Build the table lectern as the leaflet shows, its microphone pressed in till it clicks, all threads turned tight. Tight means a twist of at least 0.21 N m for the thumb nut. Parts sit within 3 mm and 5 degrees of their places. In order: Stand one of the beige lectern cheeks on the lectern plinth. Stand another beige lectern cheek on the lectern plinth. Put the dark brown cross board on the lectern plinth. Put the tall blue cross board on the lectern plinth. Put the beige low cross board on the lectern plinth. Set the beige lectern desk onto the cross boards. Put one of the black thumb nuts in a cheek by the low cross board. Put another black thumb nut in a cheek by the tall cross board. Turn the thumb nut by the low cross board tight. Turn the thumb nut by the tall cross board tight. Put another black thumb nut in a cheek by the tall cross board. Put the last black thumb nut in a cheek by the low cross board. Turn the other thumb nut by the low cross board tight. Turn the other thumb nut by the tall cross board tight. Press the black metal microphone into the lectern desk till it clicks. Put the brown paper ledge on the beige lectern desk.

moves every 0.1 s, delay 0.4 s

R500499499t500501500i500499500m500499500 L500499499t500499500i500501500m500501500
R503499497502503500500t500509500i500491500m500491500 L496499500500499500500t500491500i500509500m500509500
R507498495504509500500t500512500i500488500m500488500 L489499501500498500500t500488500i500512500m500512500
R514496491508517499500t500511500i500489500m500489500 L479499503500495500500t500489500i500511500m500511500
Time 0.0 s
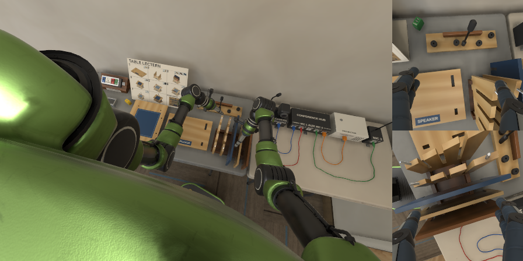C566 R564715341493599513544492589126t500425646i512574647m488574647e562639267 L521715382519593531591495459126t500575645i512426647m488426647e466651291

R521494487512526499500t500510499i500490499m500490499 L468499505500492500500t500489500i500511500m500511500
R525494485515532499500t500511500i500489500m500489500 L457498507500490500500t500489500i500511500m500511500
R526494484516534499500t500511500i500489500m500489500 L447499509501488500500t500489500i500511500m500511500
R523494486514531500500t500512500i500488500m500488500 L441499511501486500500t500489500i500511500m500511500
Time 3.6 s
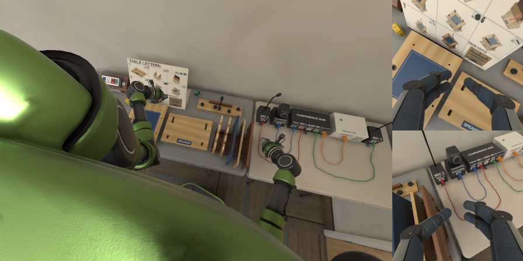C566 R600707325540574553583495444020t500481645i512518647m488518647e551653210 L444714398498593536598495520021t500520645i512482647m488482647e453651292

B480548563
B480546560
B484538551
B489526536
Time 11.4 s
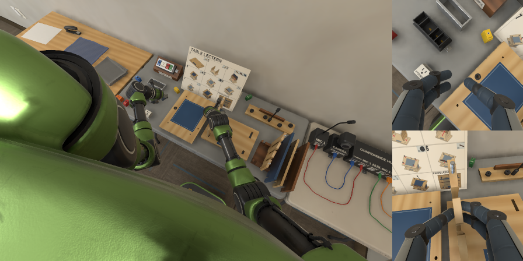C566 R532709375538574555585495448005t500489644i512511646m488511646e546646253 L444715398498593536598495520021t500520645i512482647m488482647e453651292

R501505499498502500500
R500506499
R500506499498502500500
R500506498
R501505499499501499500t500531480i500471484m500470482
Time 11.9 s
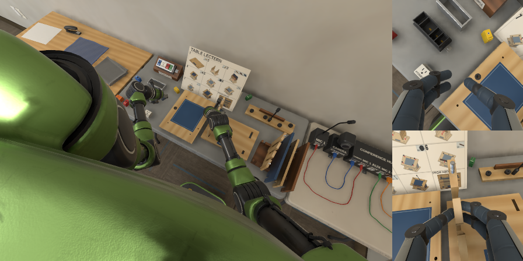C566 R532711375539574554584495447005t500489644i512511646m488511646e546645254 L444715398498593536598495520021t500520645i512482647m488482647e453651292

R501505498499501499500
R501505499
R500506498
R500506498
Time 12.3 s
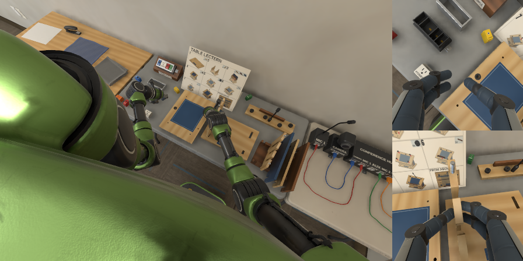C566 R532713375540575552584493445005t500489644i512511646m488511646e545645256 L444715398498593536598495520021t500520645i512482647m488482647e453651292

R500505499
R500505499
R500506499
R500506499
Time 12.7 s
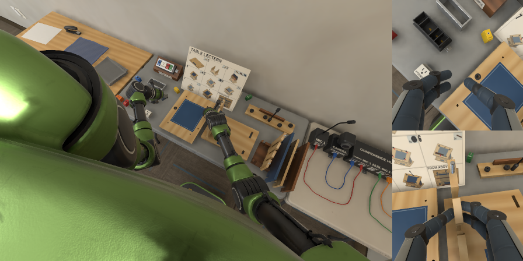C566 R533716375541575551583492445005t500489644i512511646m488511646e545644257 L444715398498593536598495520021t500520645i512482647m488482647e453651292

R500506498
R500503498
R500502498
hold
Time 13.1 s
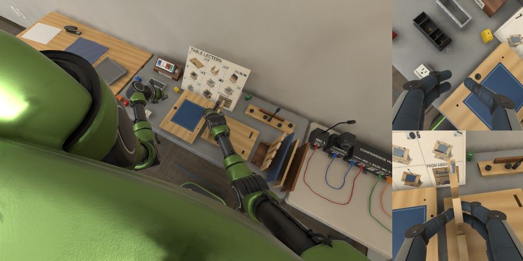C566 R533718375541575551583492445005t500489644i512511646m488511646e545643258 L444715398498593536598495520021t500520645i512482647m488482647e453651292

hold
Rt500528483i500474486m500472484 L501499499
Rt500514494i500487495m500487494
Rt500499500i500500501m500500501
R501501498t500498500i500502500m500502500
Rt500498500i500503500m500503500
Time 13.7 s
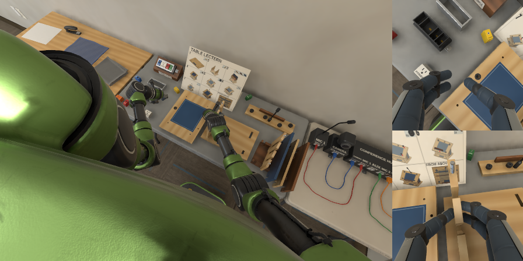C566 R532719375541575551583492445005t500488644i512511646m488511646e544643259 L444715398498593536598495520021t500520645i512482647m488482647e453651292

Rt500497500i500503499m500503499
hold
Ri500502500m500502500
Ri500503500m500503500
R499494497t500498501m500503500 L495499498500499500500
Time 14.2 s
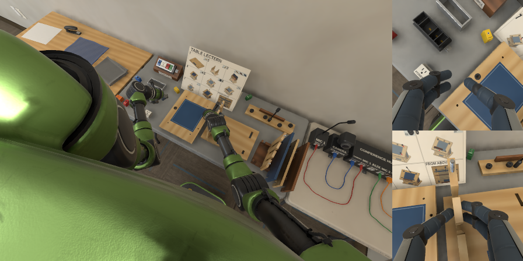C566 R533720375541575551583492445011t500485644i512514647m488514647e544643259 L445715398498593536598495520021t500520645i512482647m488482647e453651292

R498487495t500498501i500503500 L489499497500497500500
R499477490t500498501 L479499495500495500500
R503469485 L472499494500493500500
R515467478500500501500t500499500 L470498493500493500500
R530469472499500501500 L475498494500494500500
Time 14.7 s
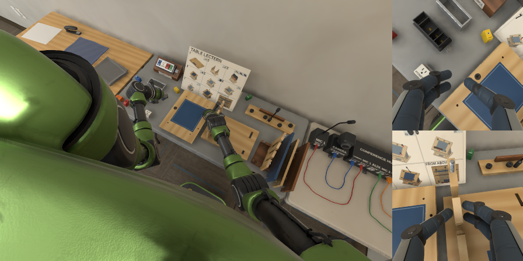C566 R533719375541575551583492445017t500483644i512517646m488517646e544643259 L444715398498593536598495520021t500520645i512482647m488482647e453651292

R544476467498500501500t500499500 L484498496
R551481465498500501500 L493499498
R550487466
R546490470499500501500
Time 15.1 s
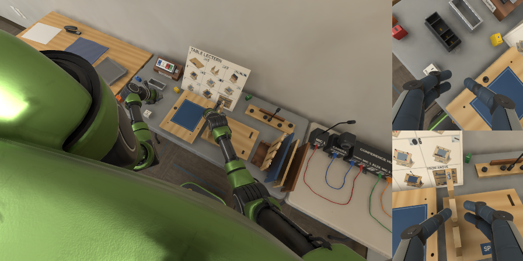C566 R535709370540576551583493445020t500481645i512519646m488518646e548648247 L434715396495593535596494528021t500520645i512482647m488482647e451651291

R537494475
R528496481499501501500
R525499483
R527499482499500501500
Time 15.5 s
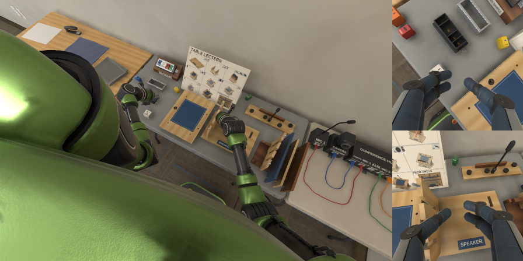C566 R551703358539578550583493445021t500480645i512519646m488518646e554652234 L431714396494593535595494530021t500520645i512482647m488482647e451651292

R534499477499500501500
R540498473499500501500
R540498473499500501500
R535498476
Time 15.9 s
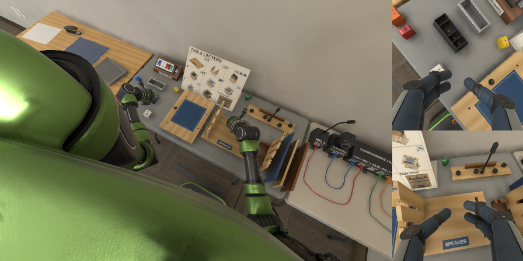C566 R562702352538579549583494445021t500480645i512519646m488518646e555653228 L431715396494593535595495530021t500520645i512482647m488482647e451651292

R529499480
R525499483499501500500
R528500481499501501500
R535501477499500501500
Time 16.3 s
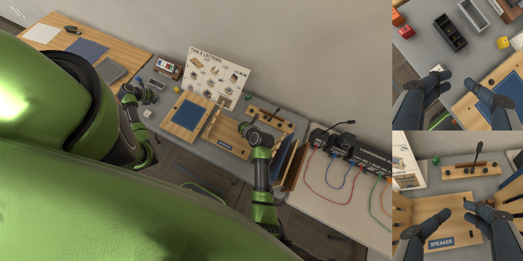C566 R575701343537580548584494446021t500480645i512519646m488518646e556654221 L431714396494593535595495530021t500520645i512482647m488482647e451651292

R543505471498500501500
R549508467498500501500
R549510467
R546510470499500501500
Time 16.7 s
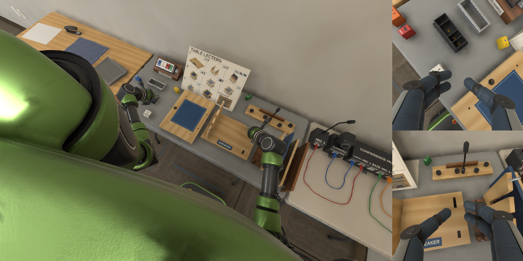C566 R584701337536581547584494445021t500480645i512519646m488518646e555654218 L431715396494593535595495530021t500520645i512482647m488482647e451651292

R536509476499500501500
R526506482
R515504489
hold
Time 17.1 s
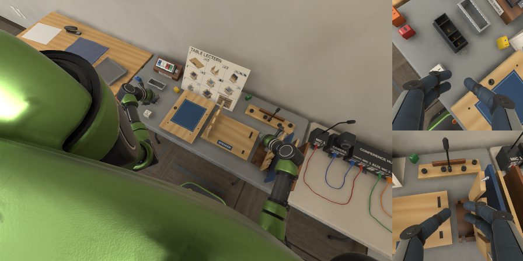C566 R601704327535582546584495446021t500480645i512519646m488518646e554654216 L431714396494593535595495530021t500520645i512482647m488482647e450651292

R503500498
hold
hold
R501505500
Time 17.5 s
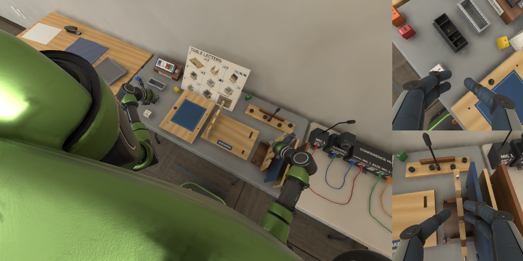C566 R609707321534583545584495446021t500480645i512519646m488518646e554654217 L431715396494593535595495530021t500520645i512482647m488482647e450651292

R501511501
R502518503
R503521504499500500500
R504520504
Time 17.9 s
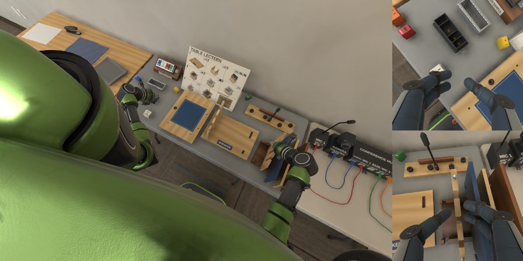C566 R610707321534583545584495446021t500480645i512519646m488518646e555654217 L431715396494593535595495530021t500520645i512482647m488482647e451651292

R503516503
R502510502
hold
hold
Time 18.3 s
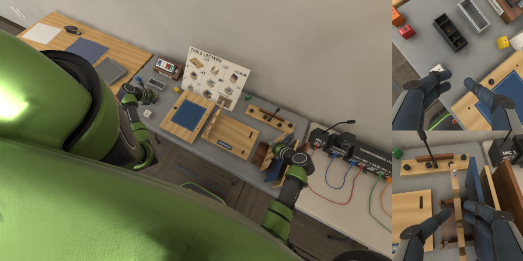C566 R611714323534583544584494446021t500480645i512519646m488518646e556654219 L431715396494593535595495530021t500520645i512482647m488482647e451651292

hold
Rt500503500i500497500m500497500
Rt500504500i500496500m500496500
Rt500504500m500496500
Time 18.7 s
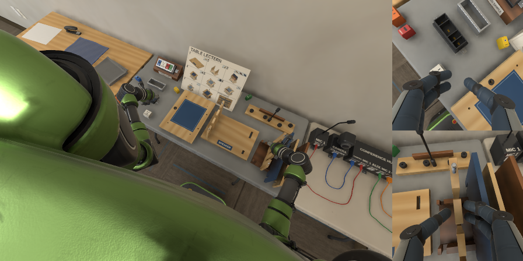C566 R611716323534583544584494446021t500480645i512519646m488518646e557654220 L431715396494593535595495530021t500520645i512482647m488482647e450651292

Rt500504500i500496500m500496500
Rt500504500i500496500m500496500
Rt500504500i500496500m500496500
Rt500501500i500501500m500499500
Rt500513494i500490496m500490496
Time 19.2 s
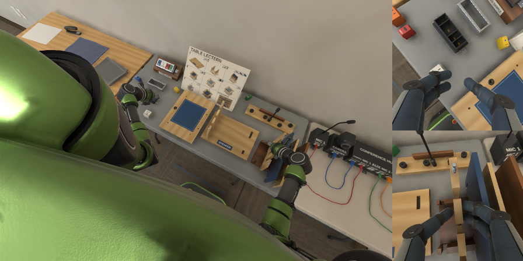C566 R611716323534583544584494446012t500485645i512515646m488514646e557654220 L431715396494593535595495530021t500520645i512482647m488482647e450651292

Rt500526485i500480490m500479490
Rt500533478i500473486m500473485
R500498499i500473485m500472484
R500493499t500532479i500472485m500471484
R499486499
R498476501
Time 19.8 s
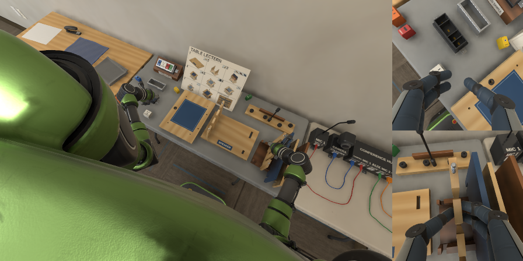C566 R611717323534583544584494446005t500489644i512512646m488512646e557654220 L431715396494593535595495530021t500520645i512482647m488482647e450651292

R494468504
R486467511
R477471518500499500500
R468481527
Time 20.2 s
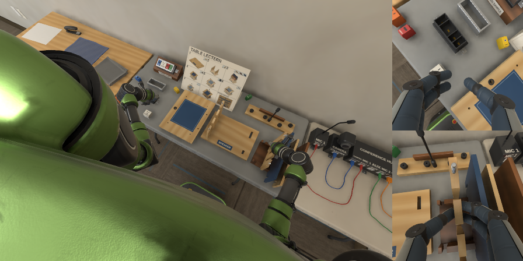C566 R611713323534583544584494446005t500489644i512512646m488512646e557654220 L431714396494593535595495530021t500520645i512482647m488482647e450651292

R461490533500498500500
R456497536500498501500
R456501535
R462506531
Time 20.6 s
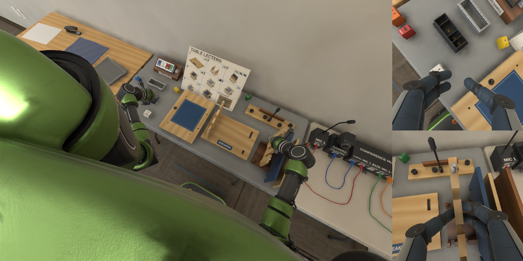C566 R604703329534583544584494446005t500489644i512512645m488512646e557654220 L431714396494593535595495530021t500520645i512482647m488482647e450651292

R470512524501498500500
R482514514
R491514506
R497509501
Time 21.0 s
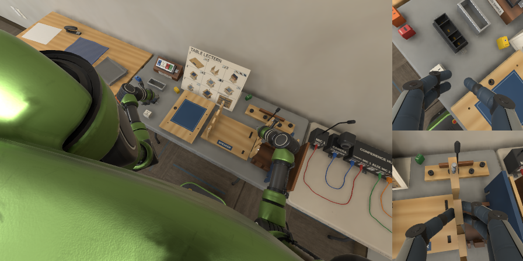C566 R589704342533583544585494448005t500489644i512512646m488512646e558653226 L431715396494593535595495530021t500520645i512482647m488482647e450651292

R499504499500500501500
hold
hold
hold
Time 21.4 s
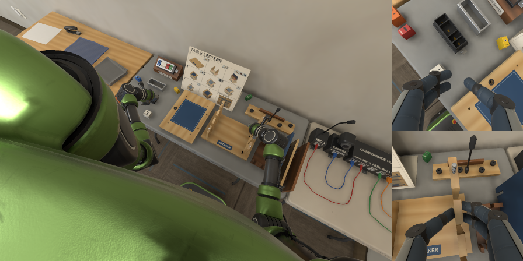C566 R585709346533583545586494449005t500489644i512512646m488512646e558653228 L431715396494593535595495530021t500520645i512482647m488482647e451651292

R500500499
R500503499
R500505499499501499500
R501506499
R501505499499501499500
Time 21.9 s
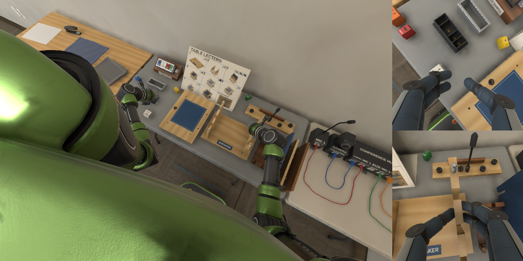C566 R584709346532583545586495449005t500489644i512512646m488512646e558653229 L431715396494593535595495530021t500520645i512482647m488482647e451651292

R500506499
R500506499
R500506499499501499500
R500505499
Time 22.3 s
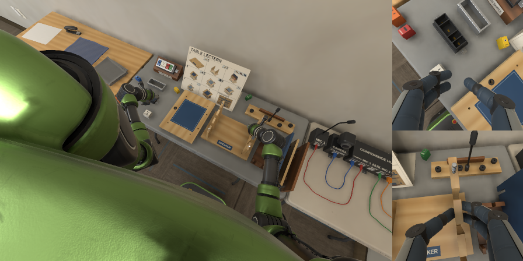C566 R585711346533583544585493448005t500489644i512512646m488512646e558653229 L431715396494593535595495530021t500520645i512482647m488482647e451651292

R500506499
R501506499t500531480m500471483
R501506499
R501505499
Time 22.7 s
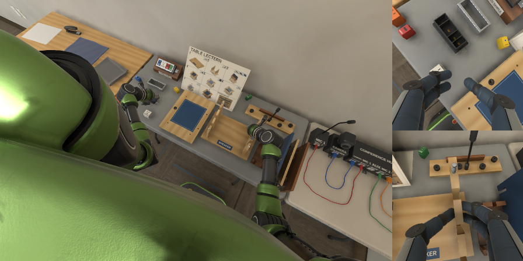C566 R585714346535584543585492447005t500489644i512512646m488512646e558653230 L431715396494593535595495530021t500520645i512482647m488482647e450651292

R500506498
R500506498
R500506498
R500505499
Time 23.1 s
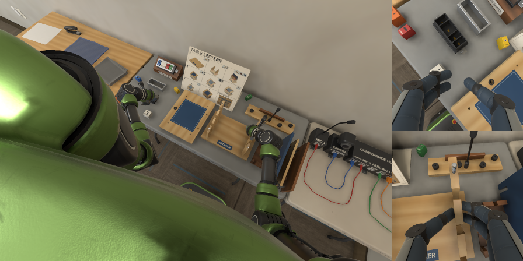C566 R585716346535584542584492447005t500489644i512512646m488512646e559653231 L431715396494593535595495530021t500520645i512482647m488482647e451651292

hold
hold
hold
Rt500518491i500484493m500483492
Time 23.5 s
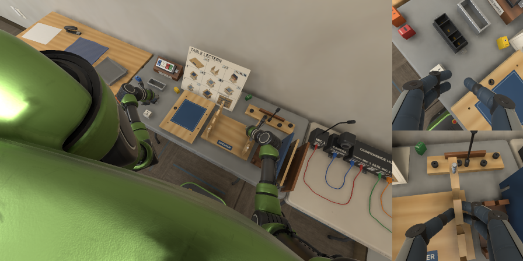C566 R585719346535584542584492447005t500489644i512512645m488512646e559652231 L431715396494593535595495530021t500520645i512482647m488482647e451651292

Rt500502499i500498499m500498499
Rt500499500i500501500m500501500
Rt500498500i500502500m500502500
Rt500497500i500503500m500503500
hold
Rt500498500
Rt500498500i500502500m500502500
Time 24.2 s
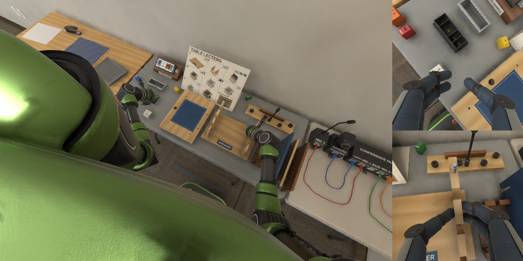C566 R585719346535584543584492447009t500487644i512514646m488514646e559652231 L431715396494593535595495530021t500520645i512482647m488482647e451651292

R500496498t500497501m500502500 L500499498
R499490497t500497501i500502500m500502500
R499482493500498499500
R500472489498493498500t500498501i500501501
R505469483495486494500
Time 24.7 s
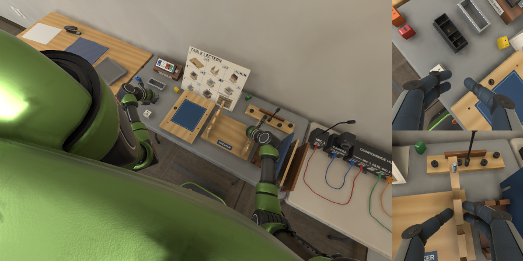C566 R585719346535584542584492447016t500483644i512517646m488517646e559652231 L431715396494593535595495530021t500520645i512482647m488482647e451651292

R514473479491477490500
R523480476487468486500
R530486474484460483500
R534490473482456481500
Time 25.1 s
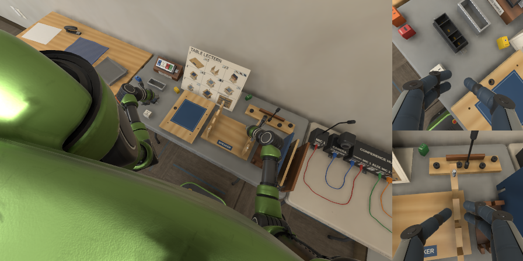C566 R585711343534584543588488454020t500481645i512518647m488518646e558653228 L431715396494593535595495530021t500520645i512482647m488482647e451651292

R534494472482455481500
R531496474484459482500
R526498477486465485500
R521500481489471488500
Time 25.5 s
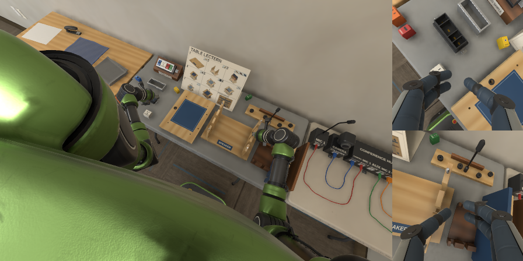C566 R594705335531584543594466498020t500481646i512518647m488518646e560653230 L431715396494593535595495530021t500520645i512482647m488482647e451651292

R518501484491475489500
R518502484491475489500
R522502481489470487500
R526502478488465485500
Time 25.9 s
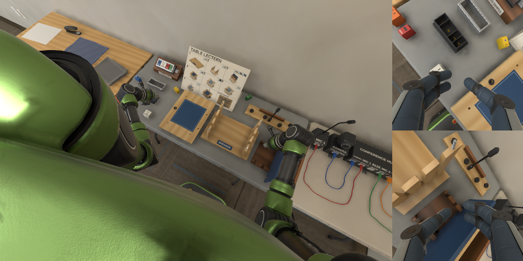C566 R603704327528586543576453544020t500481646i512518647m488518646e563652233 L431715396494593535595495530021t500520645i512482647m488482647e450651292

R528503476488462484500
R526503477489464485500
R521502481490470487500
R518502484492475489500
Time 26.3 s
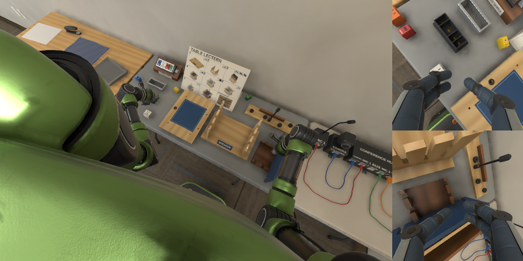C566 R610705321526587542548450572020t500481646i512518647m488518646e564652234 L431715396494593535595495530021t500520645i512482647m488482647e451651292

R517502485493475489500
R521504482492471488500
R525506478490464485500
R530510474489459483500
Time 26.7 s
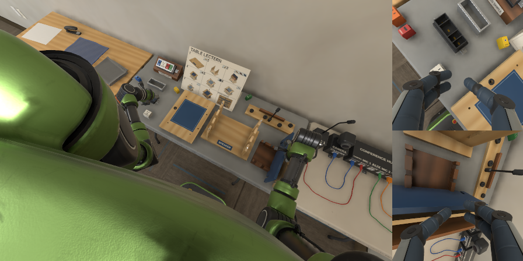C566 R618706315524588542512455588020t500481646i512518647m488518646e564652232 L431715396494593535595495530021t500520645i512482647m488482647e450651292

R532513472488454481500
R532514472489455481500
R529514474490458483500
R523513478492466486500
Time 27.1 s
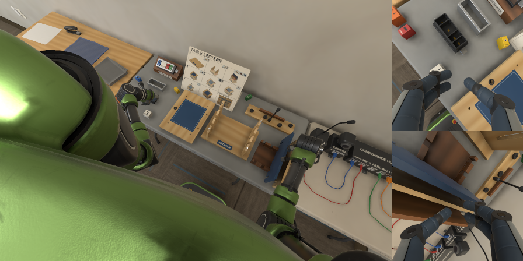C566 R627708308521588541466467588020t500481646i512518647m488518646e562653227 L431715396494593535595495530021t500520645i512482647m488482647e450651292

R517510484494475489500
R511506490497484492500
R506503495499491496500
R502501497
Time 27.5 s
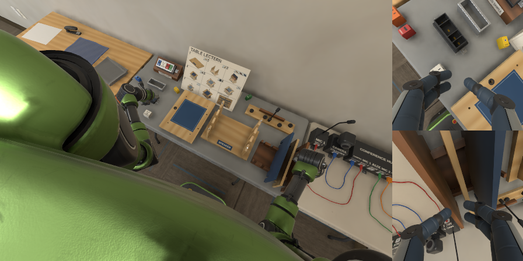C566 R636713300518590541425486565020t500481646i512518647m488518646e559653223 L431715396494593535595495530021t500520645i512482647m488482647e450651292

hold
hold
hold
R500505500
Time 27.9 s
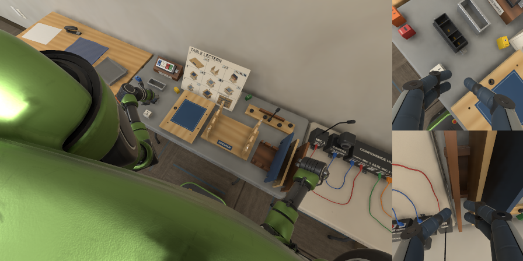C566 R640715297518590540413495549020t500481646i512518647m488518646e557654220 L431715396494593535595495530021t500520645i512482647m488482647e450651292

R500511501
R501518503
R502522503
R502522503
R501518502
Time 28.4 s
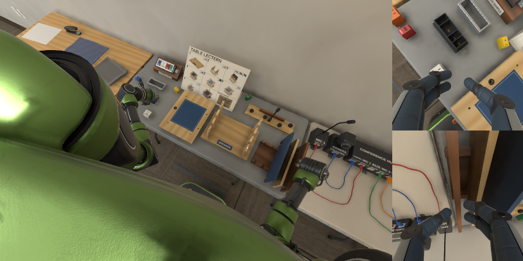C566 R640717297518590541413495549020t500481646i512518647m488518646e557654220 L431715396494593535595495530021t500520645i512482647m488482647e450651292

R500510501
hold
hold
R500500499
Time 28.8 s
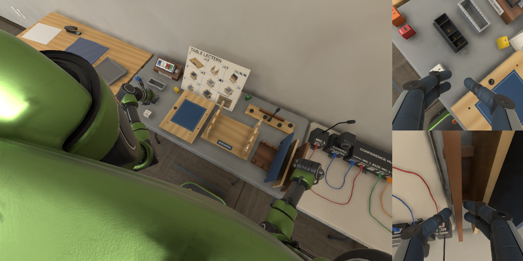C566 R641724298518590541413495549020t500481646i512518647m488518646e559653222 L431715396494593535595495530021t500520645i512482647m488482647e450651292

hold
Rt500505500i500495500m500496500
Ri500494500
Rt500505500i500494500m500496500
Rt500505500i500494500m500495500
Rt500504500
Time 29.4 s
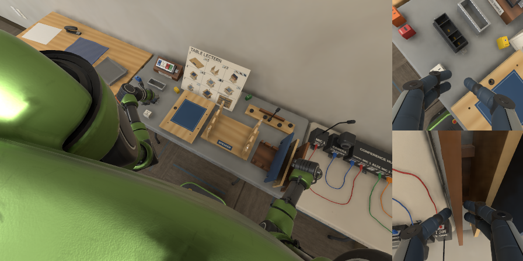C566 R640725299518590541413495549019t500481646i512518647m488517646e559653222 L431715396494593535595495530021t500520645i512482647m488482647e450651292

Rt500507497i500494497m500496498
Rt500520490i500484492m500486494
Rt500529482i500476487m500479489
R500498499t500525485i500478489m500481491
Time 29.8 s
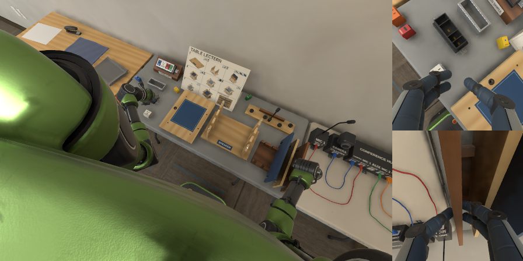C566 R640725299518590541413495549009t500486646i512513648m488513647e559653222 L431715396494593535595495530021t500520645i512482647m488482647e450651292

R500491499t500526485i500477489m500479490
R500482499t500528483i500474487m500477489
R500468499t500529482i500473486m500476488
R500456499
R500443499
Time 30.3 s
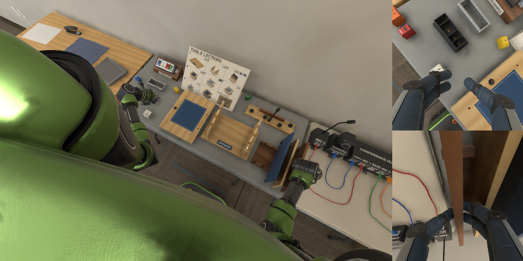C566 R640725299518590541413495549005t500489644i512512647m488512646e559653222 L431715396494593535595495530021t500520645i512482647m488482647e450651292

R500435499t500528483i500474486
R499431499
R498430500
R494430503500497500500
